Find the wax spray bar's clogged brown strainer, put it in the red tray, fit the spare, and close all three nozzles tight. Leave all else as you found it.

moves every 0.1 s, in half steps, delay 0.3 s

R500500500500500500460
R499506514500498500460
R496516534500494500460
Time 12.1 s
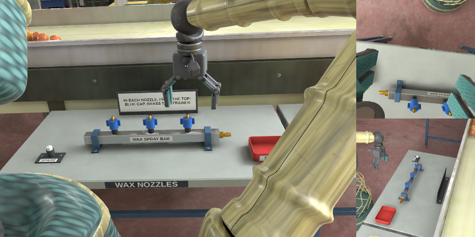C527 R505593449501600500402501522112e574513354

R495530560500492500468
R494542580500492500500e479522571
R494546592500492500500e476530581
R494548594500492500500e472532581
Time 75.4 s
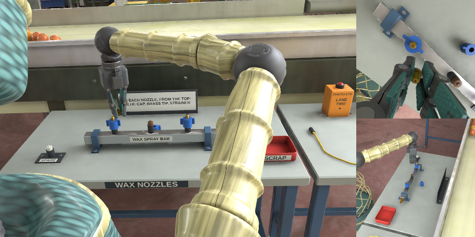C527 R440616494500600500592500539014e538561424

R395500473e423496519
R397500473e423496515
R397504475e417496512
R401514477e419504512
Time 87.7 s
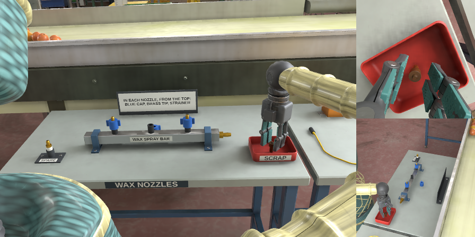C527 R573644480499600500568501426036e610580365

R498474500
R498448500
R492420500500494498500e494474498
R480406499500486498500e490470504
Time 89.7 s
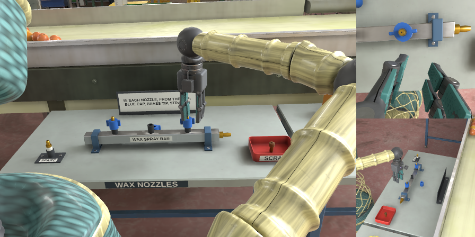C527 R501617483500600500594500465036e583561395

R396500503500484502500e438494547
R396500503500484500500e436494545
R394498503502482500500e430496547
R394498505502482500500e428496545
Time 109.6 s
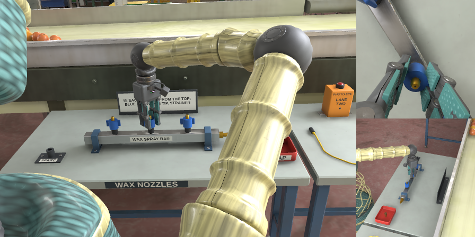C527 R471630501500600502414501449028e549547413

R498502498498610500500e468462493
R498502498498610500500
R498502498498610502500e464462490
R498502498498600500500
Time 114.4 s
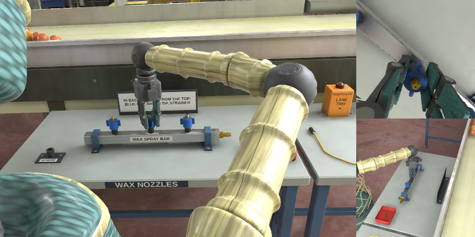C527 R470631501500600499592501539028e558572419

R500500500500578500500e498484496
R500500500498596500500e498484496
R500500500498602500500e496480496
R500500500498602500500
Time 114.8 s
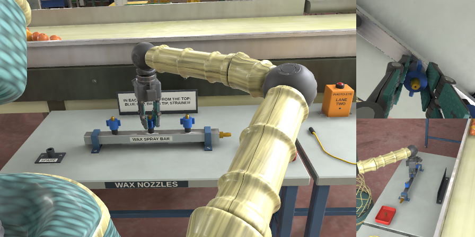C527 R470631501499600500598501520028e558571418

R500500500498606500500e494476494
R500500500498608500500
R500500500498606500500e490474496
R500500500498604500500
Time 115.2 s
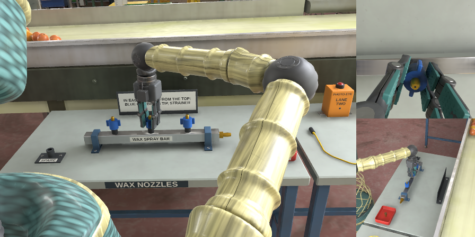C527 R471631501499600500584501446028e557565417

R500500500498606500500e488474495
R500500500498606500500
R500500500496606500500e482470495
R498500500496606500500e482470495
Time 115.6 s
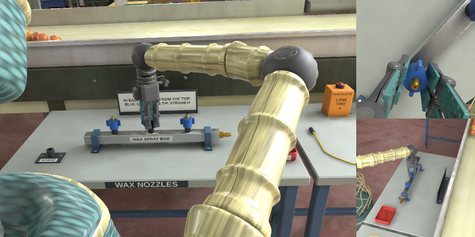C527 R471631501499600501520501402028e555559415

R498500500498604500500e480470495
R498500500496606500500
R498500500496606500500e476468495
R498500500498606500500
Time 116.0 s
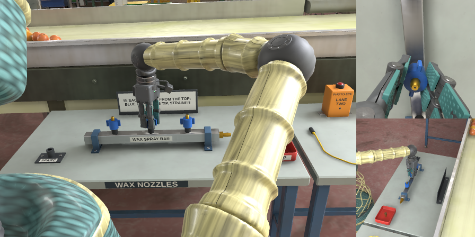C527 R471631501500600502444501417028e552552414

R498500500498606500500e476466493
R498500500498606500500
R498500500498604500500e472466491
R498500500498606500500
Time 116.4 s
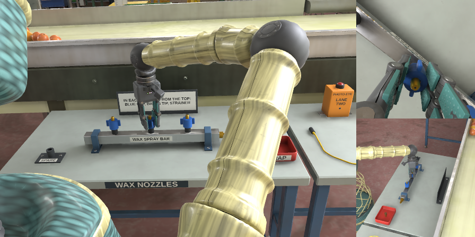C527 R471631501501600501401501483028e546544412

R498500500498608500500e468466491
R498500500498606500500
R498500500498604500500e462464490
R498500500498606500500
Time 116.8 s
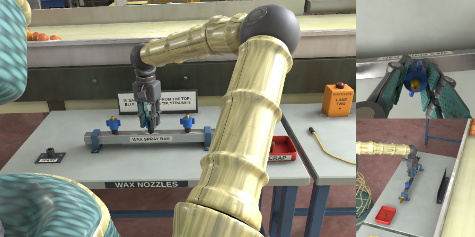C527 R471631501501600500419501559028e540536410

R498500500498604500500e455464488
R498500500498584500500
R498500500498554500530
R498500500498526500500e488494501
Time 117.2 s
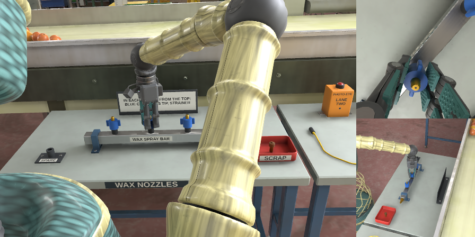C527 R471631501500600500486500599028e531528407

R498500500498508500500
hold
hold
R498498500500466500500
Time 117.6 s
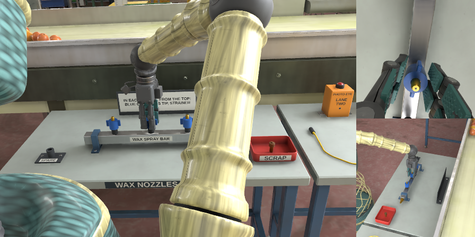C527 R470631501500600500521500598057e527525407

R500500500500422500500e536530510
R502502500500398500500e549542514
R502500500502390500500
R500498500502390500500e544540512
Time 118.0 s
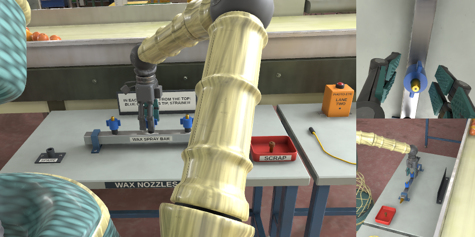C527 R470631501500600499504501600058e531528408

R498498498500390500500
R502502500500390500500e538542512
R500502500502390500500
R500500500502390500500e534542512
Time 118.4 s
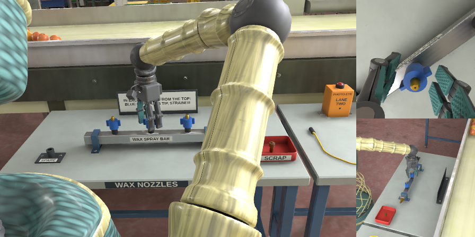C527 R470631501501600500429501570058e540537410

R498498500500390500500
R500500500500392500500e528542511
R498500500500392500500
R500500498500396500500e522536507
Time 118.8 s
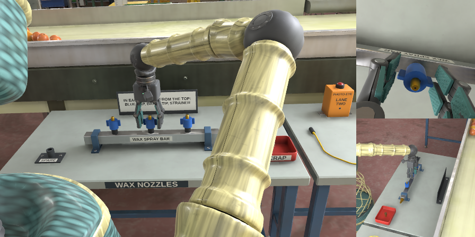C527 R470631501501600501400501495058e547546413

R500500500502396502500
R500500500502394502500e522536507
R500500500500396500500
R500500500500394500500e514534509
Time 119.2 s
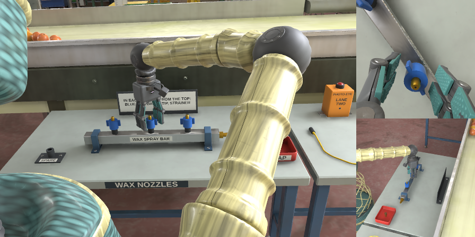C527 R470631501500600501435501424058e552554414

R498500500502396500500
R500502500502396500500e512530507
R500500500502394500500
R500500500500396500500e510530506
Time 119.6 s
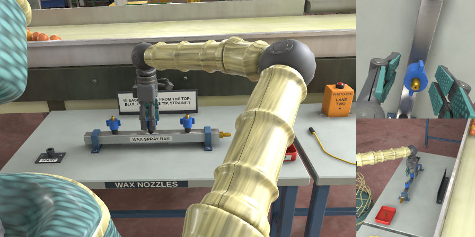C527 R471631501499600500509500400058e555560416

R500500498500396500500
R500500500502404500500e508526504
R500500500502428500500
R500500500500458500500
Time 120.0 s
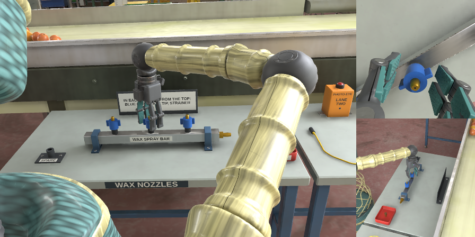C527 R471631501499600500577500436058e557567417

R500498500500480500500
hold
hold
hold
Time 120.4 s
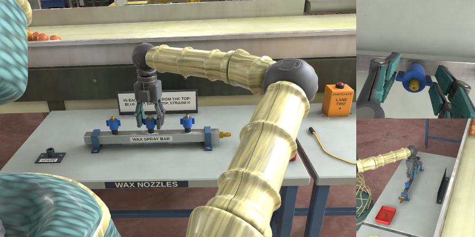C527 R471631501499600500597501478058e558569418

R498500500500502500460
R498500500500500500460
R500500500500500500460
R508502498500500498460
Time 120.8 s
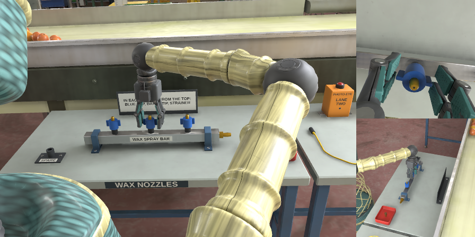C527 R471631501499600500598501478055e558569418

R508502498500510500500
R500500500498550500500e500494498
R500500500498588500500
R500500500498604500500e494478494
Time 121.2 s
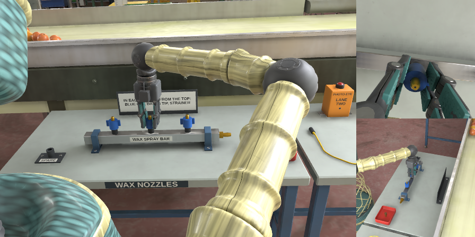C527 R471631501499600500597501476028e558569418

R500500500498604500500
R500500500498606500500e492474494
R500500500498606500500
R500500500498604500500e488472495
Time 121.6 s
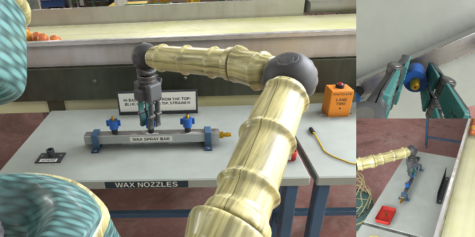C527 R471631501499600501557501418028e557564416

R500500500498606500500
R498500500496604500500e484472495
R498500500496606500500
R498500500496606500500e480470495
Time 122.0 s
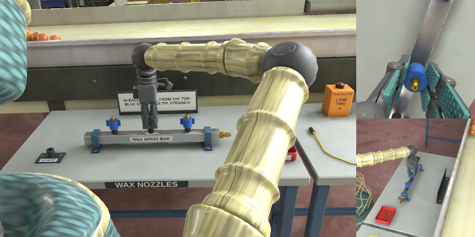C527 R471631501499600502482502402028e554557415

R498500500498606500500
R498500500498604500500e478470495
R498500500498606500500
R498500500498594502500e480472493
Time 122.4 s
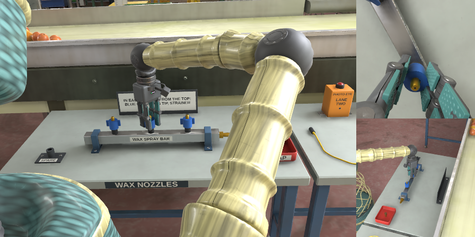C527 R471631501501600501417501444028e550550413

R498500500498570502500
R498500498498544500500
R498500498500524500500
hold
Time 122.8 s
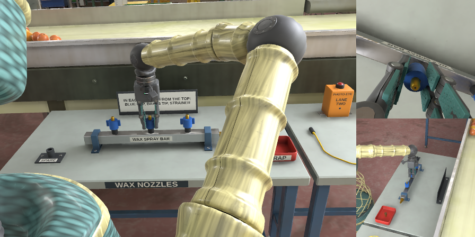C527 R471631501501600500400501505028e546544412

hold
R498500498500500500529
R498500498500492500500e506508502
hold
